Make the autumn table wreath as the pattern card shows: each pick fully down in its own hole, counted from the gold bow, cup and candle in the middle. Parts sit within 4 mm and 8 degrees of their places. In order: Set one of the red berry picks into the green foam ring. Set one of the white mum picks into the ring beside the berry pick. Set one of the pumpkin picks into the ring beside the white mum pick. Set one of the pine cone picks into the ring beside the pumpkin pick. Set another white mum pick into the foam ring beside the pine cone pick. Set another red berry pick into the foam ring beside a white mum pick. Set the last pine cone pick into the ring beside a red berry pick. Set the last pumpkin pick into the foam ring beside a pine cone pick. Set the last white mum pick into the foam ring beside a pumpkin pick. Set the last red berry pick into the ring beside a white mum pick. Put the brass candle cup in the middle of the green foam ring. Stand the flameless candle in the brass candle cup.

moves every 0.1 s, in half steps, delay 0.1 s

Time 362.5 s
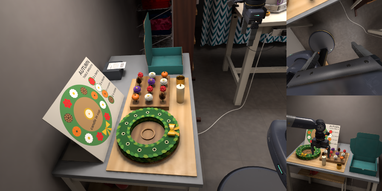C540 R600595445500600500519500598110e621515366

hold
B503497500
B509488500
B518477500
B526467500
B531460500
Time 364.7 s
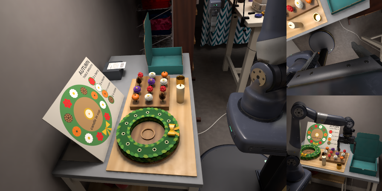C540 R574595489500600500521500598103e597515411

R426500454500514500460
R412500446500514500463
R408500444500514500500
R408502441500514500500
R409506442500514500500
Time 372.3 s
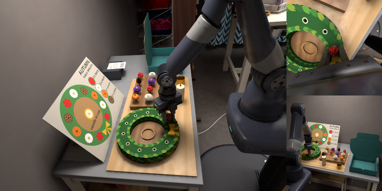C540 R509655395500600500589500546031e555527393

hold
R501500502500500500511
hold
hold
hold
R500490500
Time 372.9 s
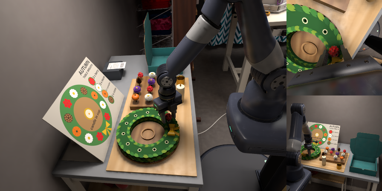C540 R509655395500600500589500546042e555527393

R500478500
R503458503
R502438509
R502434532500498500518
R502454566500496500500
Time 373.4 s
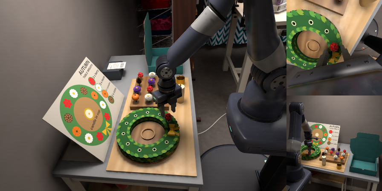C540 R509643397500600500589500546047e564522394

R502474591500494500500
R502488601
R504494600500496500500
R504498600500494500500
R504500600
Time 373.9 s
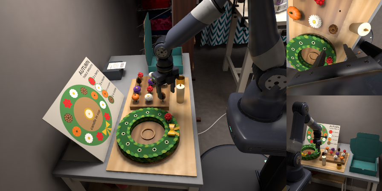C540 R509639424500600499586501550060e566522404

R504502603502496499500
R502502601503494500500
R504502600503494500500
R503504596500496500500
R502506588500496500500
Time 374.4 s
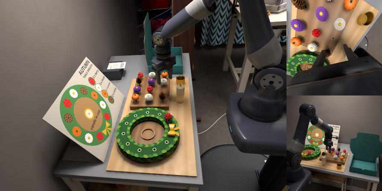C540 R510640451500600499584501554060e563526417

R502508576502496499500
R502512560503496500500
R503516539
R502516519
R499512506500500500500
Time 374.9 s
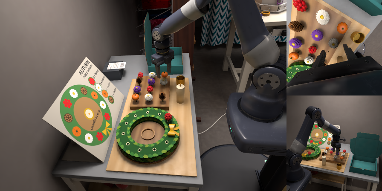C540 R511644465500600500583500556060e561530425

hold
hold
hold
hold
R502512499
R500526500
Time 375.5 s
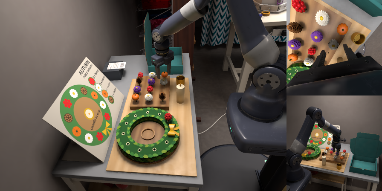C540 R511645465500600500583500556060e560531426

R500540500
R500546500
R502544499
R502534499500500500492
R503520500
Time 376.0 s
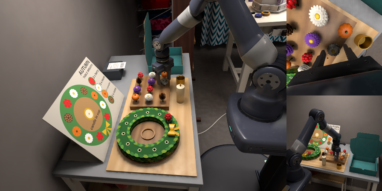C540 R510656465500600500583500556060e555536429

R503512500
hold
hold
R500498500500500500477
hold
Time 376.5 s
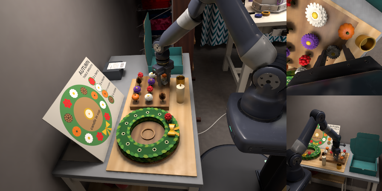C540 R510658465500600500583500556044e554537430

hold
hold
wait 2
R502486499
R502468499
R502444499501498502500
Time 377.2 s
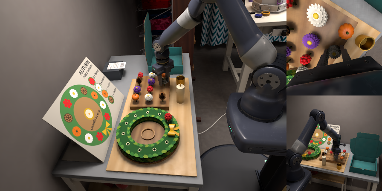C540 R510655465500600500583500556039e555535429

R501426494
R497416477500496500500
R493420457499494498500
R488438432
R486458416500496500500
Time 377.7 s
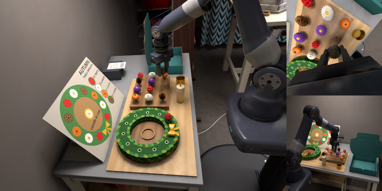C540 R509635456500600500581500559039e564526418

R484474407500494500500
R484486405
R483496403498496501500
R484500402498494501500
R484502402500494500500
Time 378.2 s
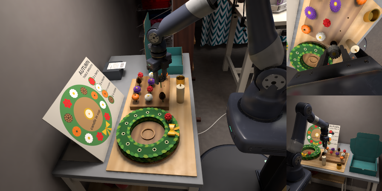C540 R504632430500600500578500563039e566522406

R484506405500496500500
R485514412497496500500
R488520425497496500500
R491530448498496501500
R496534473498496501500
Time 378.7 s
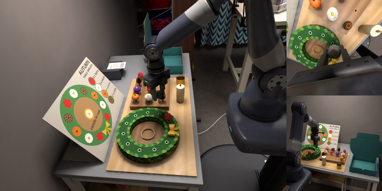C540 R500637408500600500575500566039e562523398

R500530490
R502522496
R502510499
R501502502
hold
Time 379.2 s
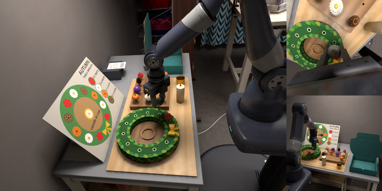C540 R500642406500600500574500567039e559524398

hold
R501508502
R503518503
R503524503
R501528502
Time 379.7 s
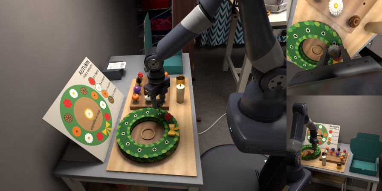C540 R500645407500600500574500567039e557526399

R503532500
R503532500
R503530500
R501528502
R501520502
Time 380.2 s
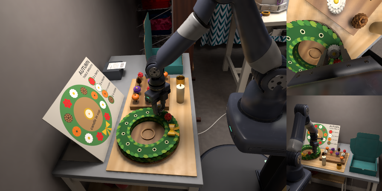C540 R500654407500600500574500567039e551529399

R503510500
R503504500
hold
hold
R501500502500500500510
hold
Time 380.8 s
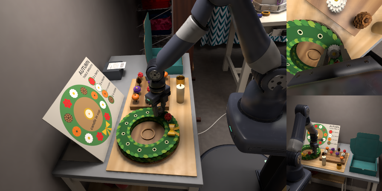C540 R500655407500600500574500567039e550530400

hold
hold
R502496499
R502484499
R501466502
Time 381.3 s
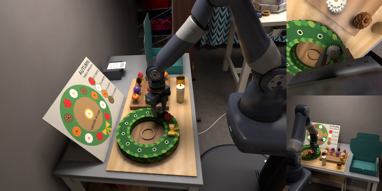C540 R500655407500600500574500567049e551529399

R503442510
R506430523500500500509
R510444554
R515466585
R517484603
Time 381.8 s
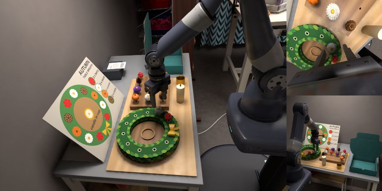C540 R501641415500600500574501567058e561524403

R518492604
R521498604
R519498603
R518500604
R518500604
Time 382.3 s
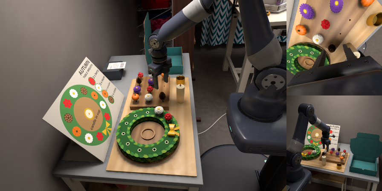C540 R506639443500600499574501567058e562526415

R519502606
R519502603
R517504594
R515506588
R514510574
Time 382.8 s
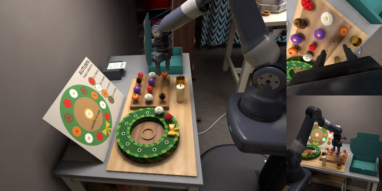C540 R511640471500600499574501567058e561532429

R510512554
R507516531
R504516512
R503510503
hold
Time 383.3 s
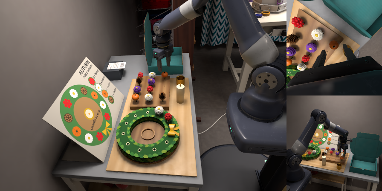C540 R513644481500600499574500567058e560535434

hold
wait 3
R500498497
hold
hold
hold
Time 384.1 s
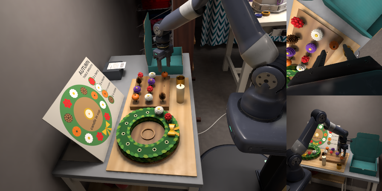C540 R513644481500600500574500567058e560535434

R499512498
R499528498
R499540498
R500546500
R502542499
R502534499500500500492
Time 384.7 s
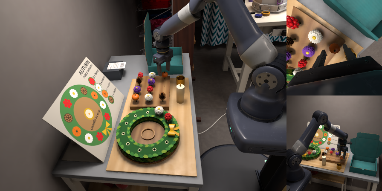C540 R512654481500600500574500567058e557540437

R502522499
R502512499
R502504499
hold
hold
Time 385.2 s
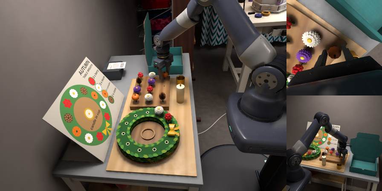C540 R512658481500600500574500567050e555541438

R500498500500500500477
hold
hold
hold
hold
hold
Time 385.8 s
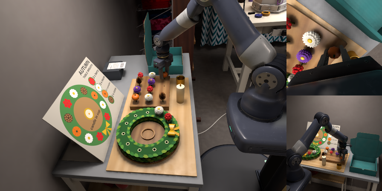C540 R512658481500600500574500567037e555541438

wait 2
R503486500
R502468499
R500442497
R499426493500498500500
R492422471500496500500
R481430446500496500500
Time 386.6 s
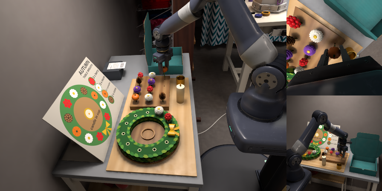C540 R512645480500600500574500568037e560534432

R472448425500496500500
R468468413500496500500
R465484407500496500500
R465492407500496500500
R467498406500496500500
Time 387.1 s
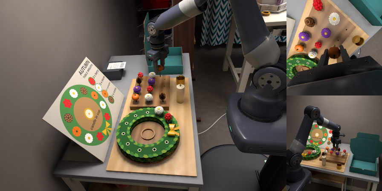C540 R504635458500600501571499570037e560528418

R467498406498494501500
R464500405
R465500407498496501500
R465502407500496500500
R467504408500496500500
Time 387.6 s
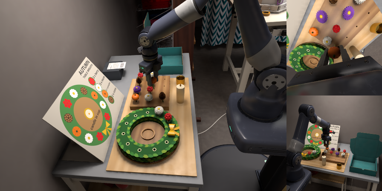C540 R494635432500600500568500573037e557527407

R469508414498496501500
R475512425498496501500
R480522444498496501500
R488528466
R495526484500498500500
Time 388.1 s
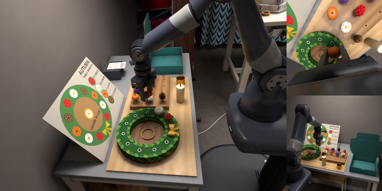C540 R486639413500600500565500576037e551530401

R500518497
R503510500
hold
hold
hold
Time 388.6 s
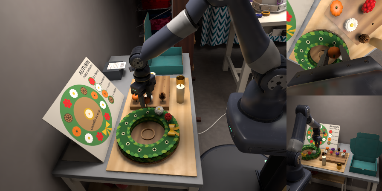C540 R486643411500600501565500576037e549531400

R501498502
hold
R503498503
R503498503
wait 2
R500508500
R499516498
R500522497
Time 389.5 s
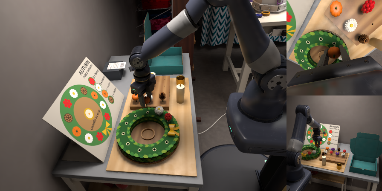C540 R486644412500600501565500576037e548531401

R502524499
R502528499
R502530499
R503528500
R503526500
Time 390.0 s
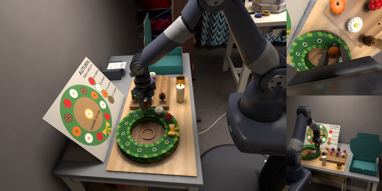C540 R485652411500600501565500576037e544535401

R501518502
R501508502
R501502502
hold
hold
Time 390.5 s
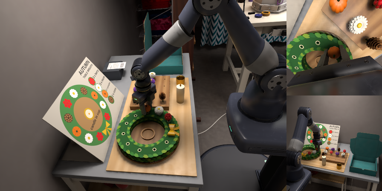C540 R485655411500600500565500576037e543536401

R503500500500500500510
hold
hold
hold
R500496500
R500484500
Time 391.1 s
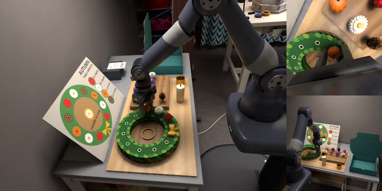C540 R485655411500600500565500576047e543536401

R501468502
R502446506
R498432517500500500506
R492444548
R488464580
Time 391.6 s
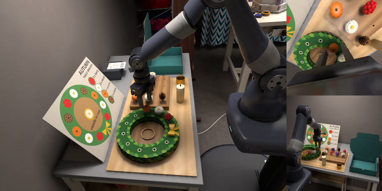C540 R484642416500600501565500576053e549531403

R486482597
R484490601
R484496601
R484498601
R484502598500500500500
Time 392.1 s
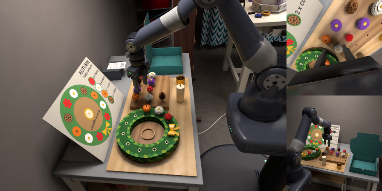C540 R480639443500600500565500576053e546537415

R486502597
R486504591
R487506583
R489510566
R494514549
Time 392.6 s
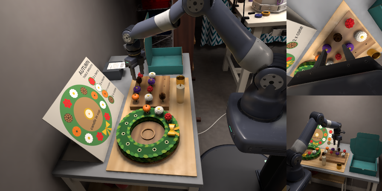C540 R476641466500600500565500576053e541547428

R497516528
R500514510
R501508502
hold
hold
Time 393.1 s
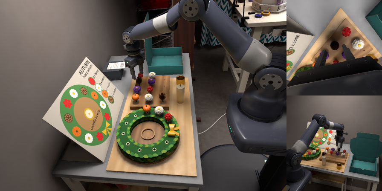C540 R475644470500600500565500576053e540550430

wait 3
R502498499
hold
hold
R504512499
R504526499
R504538499
R504544499
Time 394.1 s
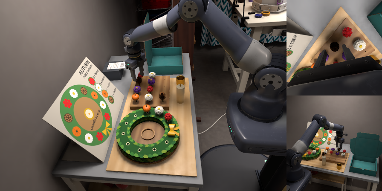C540 R476649470500600500565500576053e539551431

R503542500
R502534499500500500492
R502522499
R502512499
hold
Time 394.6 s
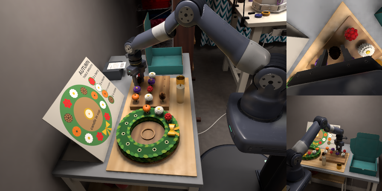C540 R476658470500600500565500576045e537555432

hold
R503498500501500502477
hold
hold
hold
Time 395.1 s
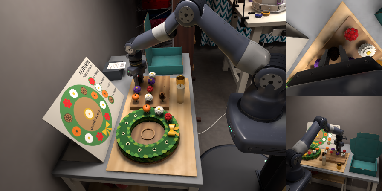C540 R476658470500600501565500576030e537555432

R502498499
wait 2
R502484499500500500490
R502468499
R502444499
R501426494
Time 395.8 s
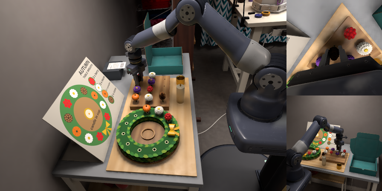C540 R476652470500600501565500576029e539552431

R500420472
R497430446
R496448423
R496466410
R496482403
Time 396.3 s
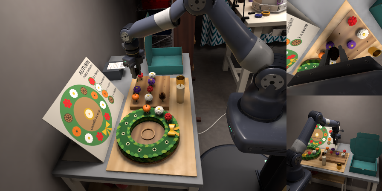C540 R475636454500600501565500576029e543541420

R494492401
R496496400
R496498400
R496500403
R497504404
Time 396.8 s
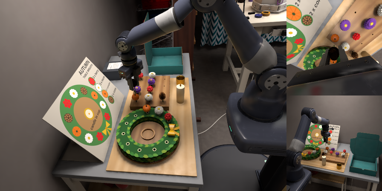C540 R473635427500600501565499576029e544536407

R496508410
R496512423
R499520444
R501528466
R500528484
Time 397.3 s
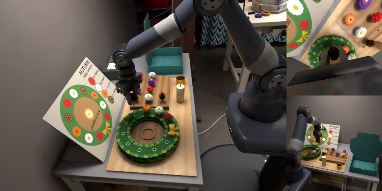C540 R472640409500600501565499576029e542536399

R501518494
R503508500
hold
hold
hold
hold
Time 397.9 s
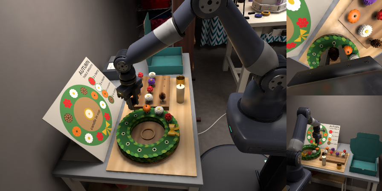C540 R472643408500600500565500576029e541537399

hold
R501500502
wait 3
R503506500
R502514499
R502522499
R502526499
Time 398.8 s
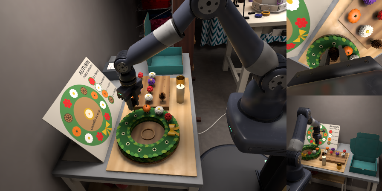C540 R471645408500600500565500576029e540539399

R502528499
R503530500
R503530500
R503524500
R503518500
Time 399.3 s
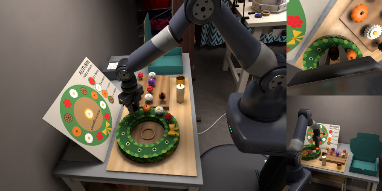C540 R471653408500600500565500576029e536542400

R503510500
hold
hold
hold
R501498502500500500513
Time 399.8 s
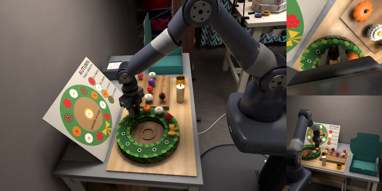C540 R471656408500600500565500576029e536543400

hold
hold
hold
R503490500
R503478500
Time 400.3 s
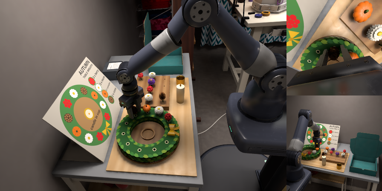C540 R471655408500600500565500576042e536543400

R503458503
R502438506501502502500
R509434526501504502518
R521452560503504503500
R528472585503504503500
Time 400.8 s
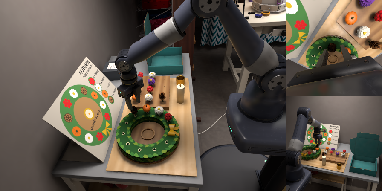C540 R473641414499600502567500575053e543536402

R530484594503504503500
R531492596503504503500
R531496596503504503500
R531498596503504503500
R531498596505504503500
